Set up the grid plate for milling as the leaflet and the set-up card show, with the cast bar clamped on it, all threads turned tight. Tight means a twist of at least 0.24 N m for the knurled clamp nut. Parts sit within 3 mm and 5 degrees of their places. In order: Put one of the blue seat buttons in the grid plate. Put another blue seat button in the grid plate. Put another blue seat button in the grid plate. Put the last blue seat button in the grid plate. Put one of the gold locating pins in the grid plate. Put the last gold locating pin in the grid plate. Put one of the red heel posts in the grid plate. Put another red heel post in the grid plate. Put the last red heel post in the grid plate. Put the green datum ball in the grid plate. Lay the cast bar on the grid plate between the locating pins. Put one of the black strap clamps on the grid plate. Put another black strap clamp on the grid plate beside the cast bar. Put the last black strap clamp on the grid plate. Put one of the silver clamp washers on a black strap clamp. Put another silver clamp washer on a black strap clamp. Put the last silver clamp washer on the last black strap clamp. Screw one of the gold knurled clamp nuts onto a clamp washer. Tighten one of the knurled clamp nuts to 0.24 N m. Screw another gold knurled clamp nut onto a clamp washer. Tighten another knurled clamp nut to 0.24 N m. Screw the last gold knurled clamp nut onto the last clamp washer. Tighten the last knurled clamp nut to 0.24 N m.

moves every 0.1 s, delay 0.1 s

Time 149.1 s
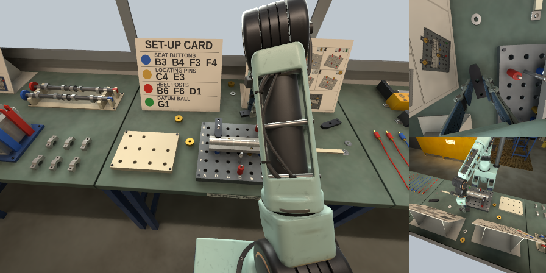C551 R550640402501600500522500402028e528531325

R493468479500480500500
R492472475499480500500
R490477470499481500500
R489482467499481500500
R489488464499481500500
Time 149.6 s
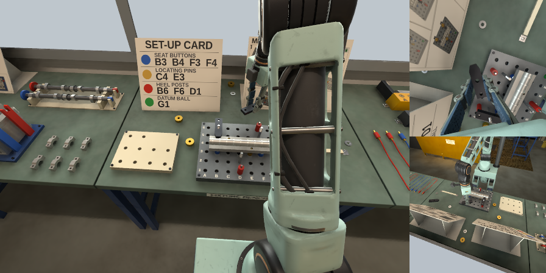C551 R545626389501600501556500417028e528516309

R489492464499481500500
R488495463499481500500
R488497463499480500500
R488498462499480500500
R489499463499481500500
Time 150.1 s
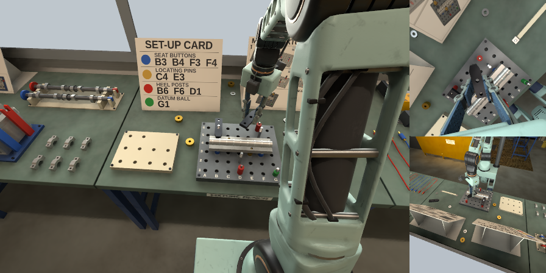C551 R539622369501600501582500443028e530507292

R489499463499481500500
R488500462499481501500
R488500463499481500500
R489502465499482500500
R491505470499484500500
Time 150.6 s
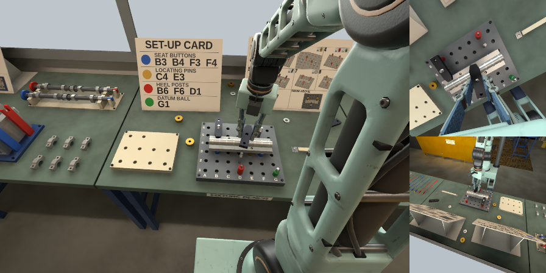C551 R533623349501600501597500475028e533501276

R493509476499486500500
R496510487499491500500
R498510495499495500500
R500506499
hold
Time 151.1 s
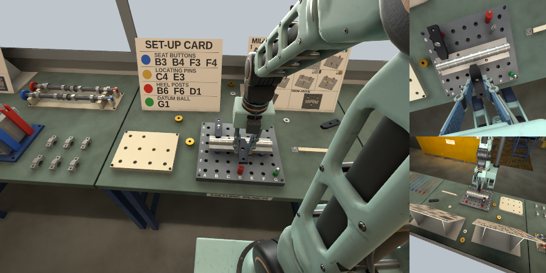C551 R531628341501600499600499494028e533501274

hold
hold
hold
R500501500
R500503500501500501500
R500504500
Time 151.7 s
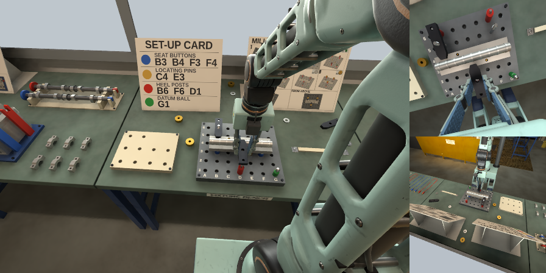C551 R531628341500600500600500494028e533501274

R500504500
R500505500
R500505500
R500504500
R500504500
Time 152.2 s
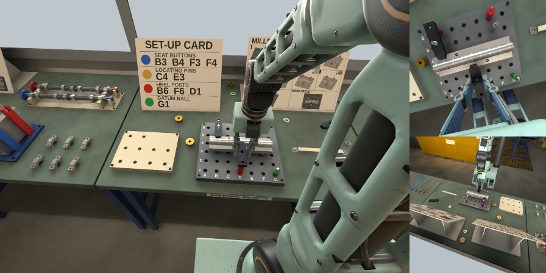C551 R531631341500600500600500494028e533501276

R500505500
R500505500
R500504500
R500504500
R500504500
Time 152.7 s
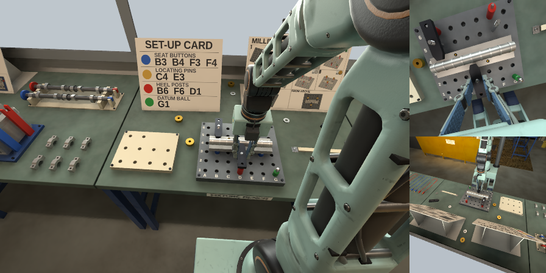C551 R531634341500600500600500494028e532502278

R500504500
R500504500
R500504500
hold
R500499500
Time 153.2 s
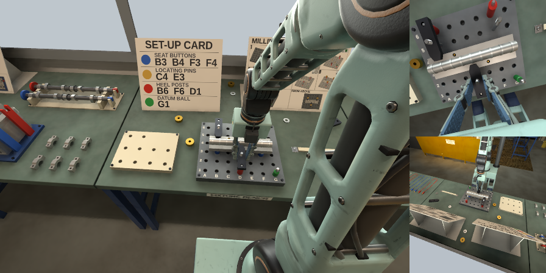C551 R531636341500600500600500494028e532502280

hold
hold
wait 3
R500500500500500500510
R500500500500499500507
hold
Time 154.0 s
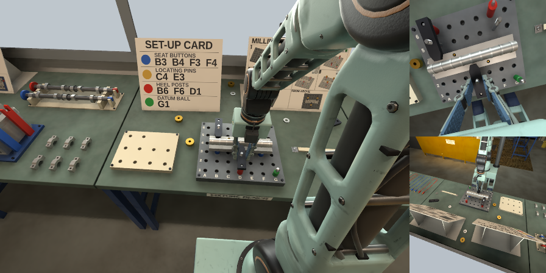C551 R531636341500600500600500494032e532502280

R500500500500500500500
R500497500
R500490500
R503482501500502500500
R510476505500506500500
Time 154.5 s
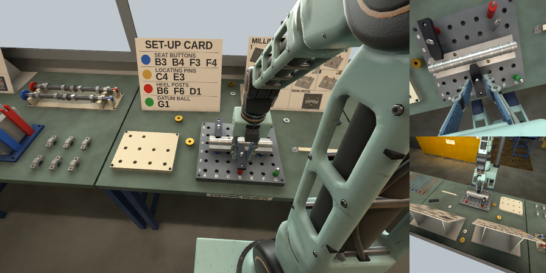C551 R531633341500600500600500494035e533501276

R521477510500509500500
R534484517500511500500
R544492522499512500500
R548498524499513500500
R548500525500513499500
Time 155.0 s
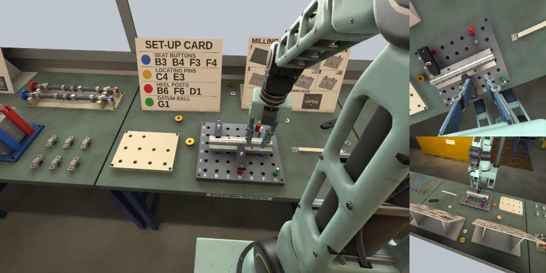C551 R547624349499600500597501475035e535502281

R548500524500513499500
R548500524501513499500
R549500524501513499500
R547500524501513499500
R547500524500513500500
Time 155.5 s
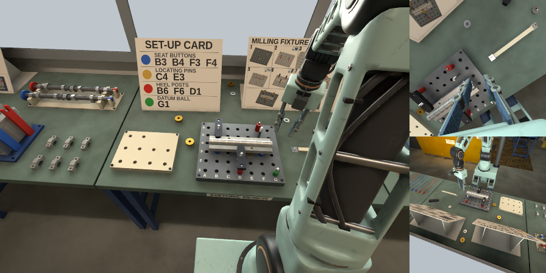C551 R573624363500600500588500453035e541509297

R549500524500513500505
R548500524501513499500
R548500524501513499500
R548500524501513499500
R548501525501513499500
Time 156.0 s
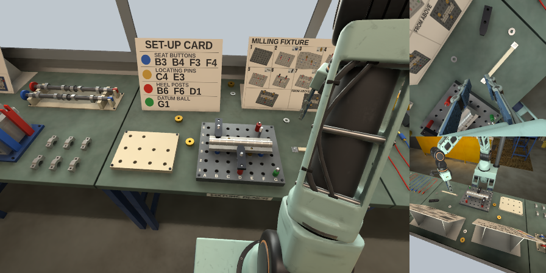C551 R599624376499600500574500432040e552521313

R548502525501513499500
R548505524501513500500
R546509523501513500500
R544516522501513499500
R539525521501513499500
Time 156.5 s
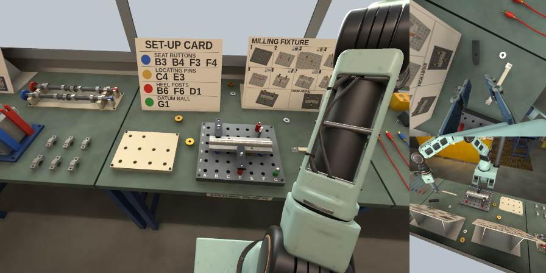C551 R624627389499600500555500416040e569542326

R530531516501511499500
R519532510501509499500
R510528506501507499500
R504521503501505499500
R501513501501503500500
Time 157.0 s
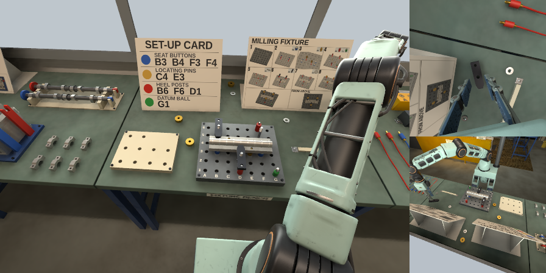C551 R636642395500600499539500408040e578559331

hold
R500501500
hold
hold
R500507499
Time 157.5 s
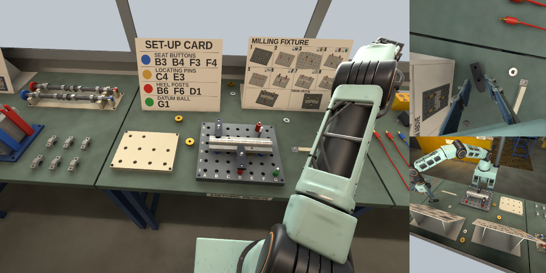C551 R636645395500600500537500407040e578559331

R499514499
R499517499
R500513500500500499495
R500509500
hold
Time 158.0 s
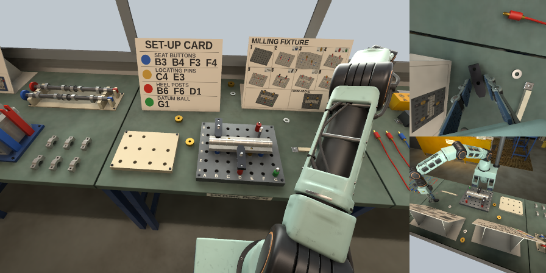C551 R636651394501600500537500407035e578560332

R500501500
R500500500500500500485
hold
hold
hold
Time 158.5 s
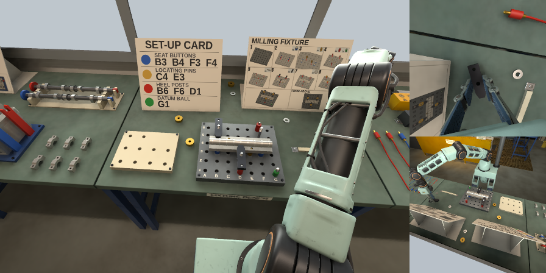C551 R636652395501600500537500407028e577561332

R500498500
R500492500500498500500
R499483500500496500500
R494470498500492500500
R488460497500488500500
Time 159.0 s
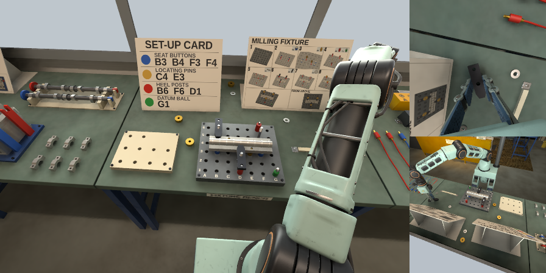C551 R635645394500600500543500410028e576556330

R478457494500485500500
R469461491499483500500e473461491
R460468489499483500500
R455476488499484500500
R452483486499483501500
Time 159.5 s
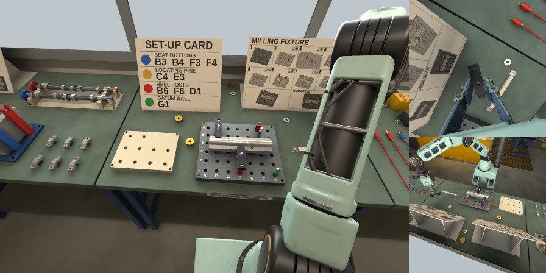C551 R617626389501600501568500427028e562534324

R450488486499483501500
R448493486499483501500
R449496486499483500500
R449498486499483500500
R447499486499483501500
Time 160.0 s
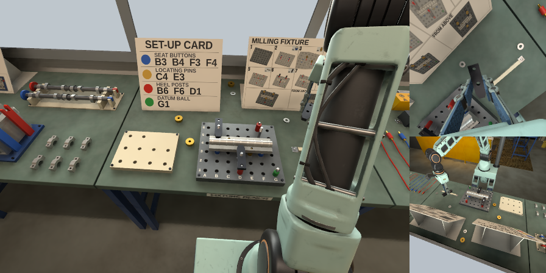C551 R590623382501600501588499453028e547519312

R448499486499484501500
R448500486499483500500
R449500486499483500500
R451501487499484501500
R459505489500487501500
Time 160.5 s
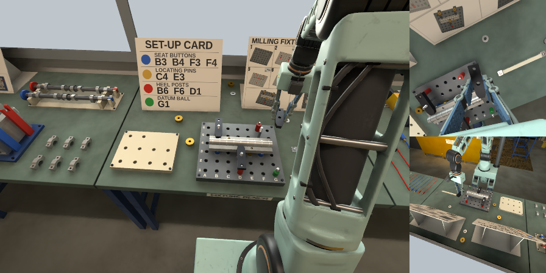C551 R562623374501600500598499482028e538511301

R468509491500489501500
R482511495500493501500
R492511498499496500500
R498506499
hold
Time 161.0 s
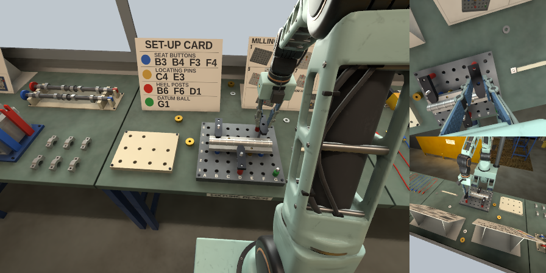C551 R553629371501600499600499494028e536510300

R501499500
hold
hold
hold
R499500500501500501500
R499502501
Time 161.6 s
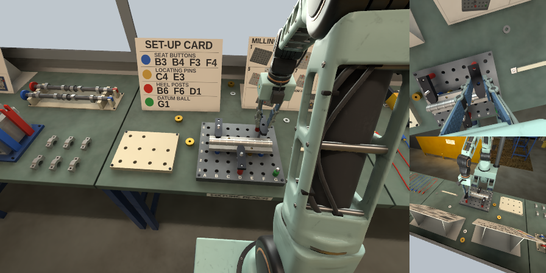C551 R553629371500600500600500494028e536510300

R499504501501500501500
R499505500
R500505499
R500504500
R500505501
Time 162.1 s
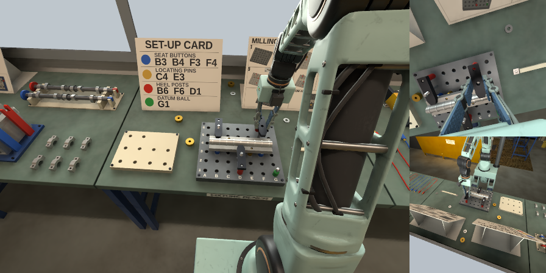C551 R553631371499600501600501494028e536511301

R500505500
R500505500
R500504500
R500504500
R500505500
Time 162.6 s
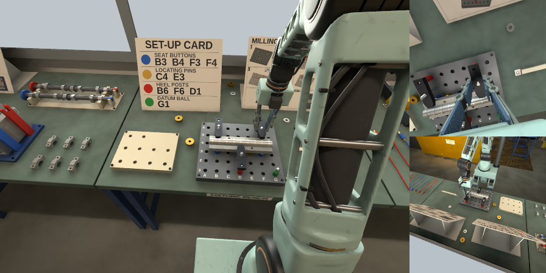C551 R553634372499600501600501494028e536512303

R500505500
R500504500
R500503499
hold
hold
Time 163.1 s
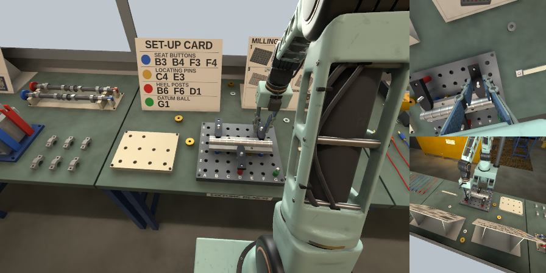C551 R553636372499600501600501494028e536512304

R500502500500500500510
R500500500500500500507
R500493500
R501484500
R506478504
R514476510
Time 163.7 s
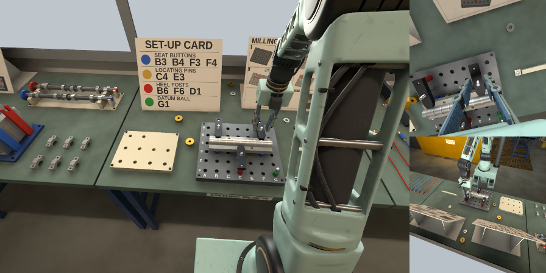C551 R553632372499600501600501494035e536511301

R526482519
R536489527
R541497531e513519529
R543501532500500500503
R542506531
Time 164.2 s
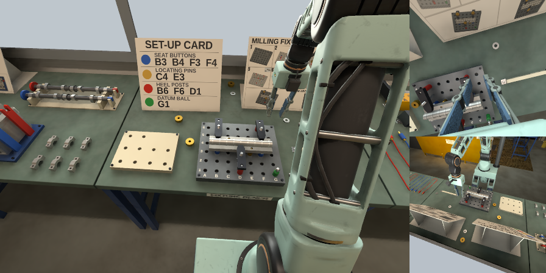C551 R570625385499600500600501494035e543518312

R541512530
R535522527
R528531522500500499500
R518535514
R509533508
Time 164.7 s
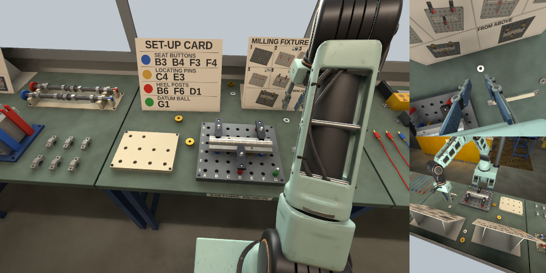C551 R588636399499600499600501494038e553535327

R503524503
R501516501
R500508500
hold
hold
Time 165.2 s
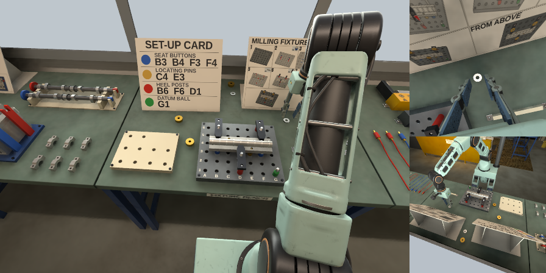C551 R590646400499600500600501494038e554538329

hold
R500507500
R500513500500500499500
R499516500
R499513501501500500495
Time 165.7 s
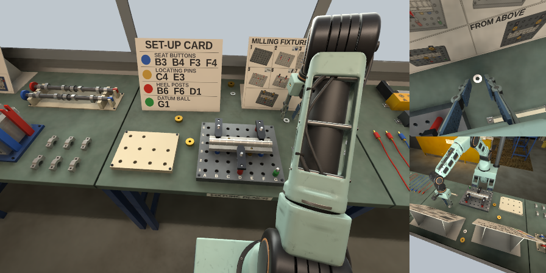C551 R590649400500600500600500494038e554540330

R500509500
hold
hold
R500501500500500499487
hold
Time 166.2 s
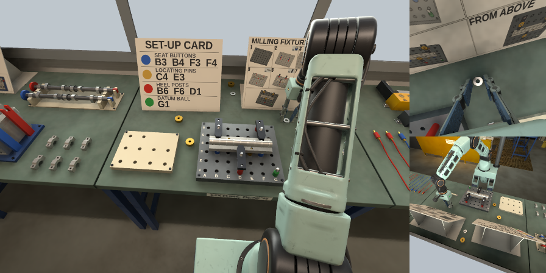C551 R590652400500600501600500494031e555540330

hold
hold
R500499500
R500493500500500500492
R499484500
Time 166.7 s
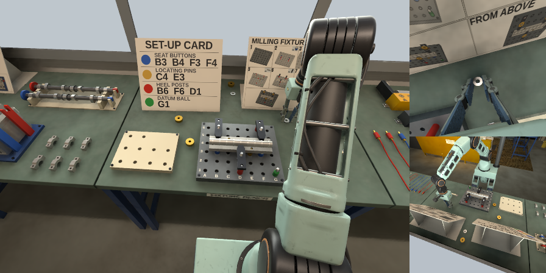C551 R590652400501600501600499494025e554540330

R497471498
R494460495
R488455490
R481457484
R473465478
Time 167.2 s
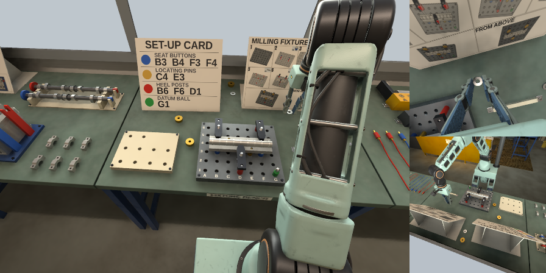C551 R586633397501600502600499494025e550528321

R465475473
R460486470
R459494468
R459500468
R460502469
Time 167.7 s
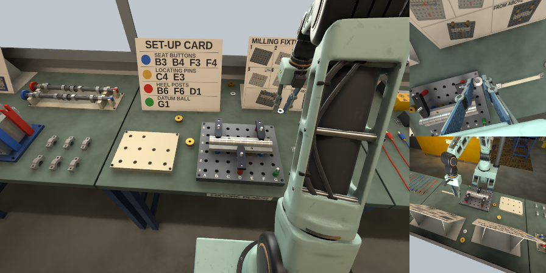C551 R566624381501600501600499494025e539513305

R467505474499500501500
R474510480
R485512489
R494512495
R499507499
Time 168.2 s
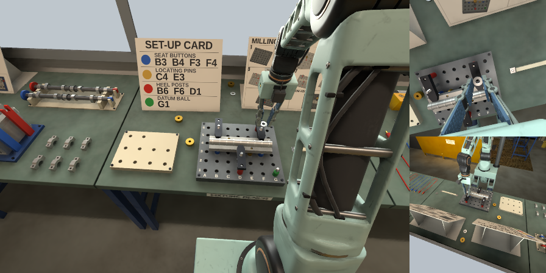C551 R553628371501600501600500494025e536510299

R500503500
hold
hold
R500501500
R500502500
R500504500
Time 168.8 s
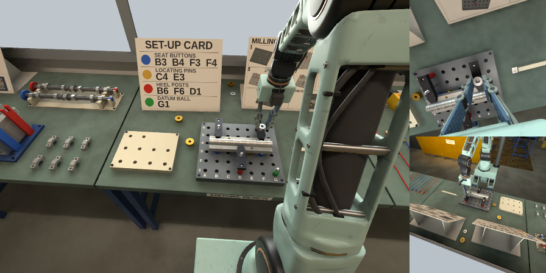C551 R553630371500600501600500494025e536510300

R500505500
R500505500
R500504500
R500504500
R500505500
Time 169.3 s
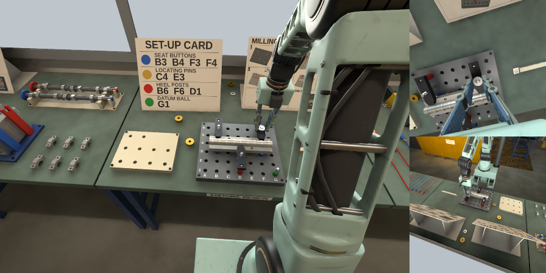C551 R553632371500600501600500494025e536511301

R500505500
R500504500
R500503500
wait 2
R500502500500500500510
R500499500500500500508
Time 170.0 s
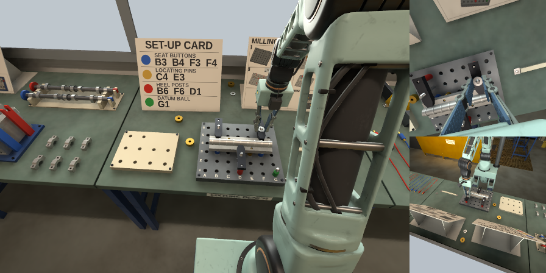C551 R553633371500600501600500494025e536511302

R501492500
R504484500
R514479499
R526477500
R541484499
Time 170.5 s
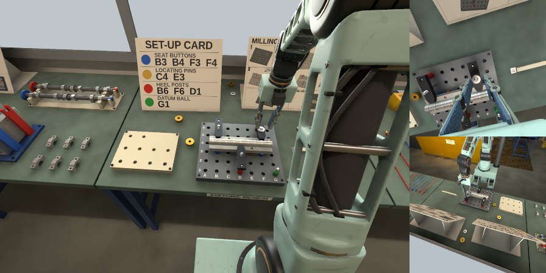C551 R557626370500600501600500494033e538509298

R551493498
R556499499499500500500e516507512
R558500499e517510514
R557500499
R557500498500500499505
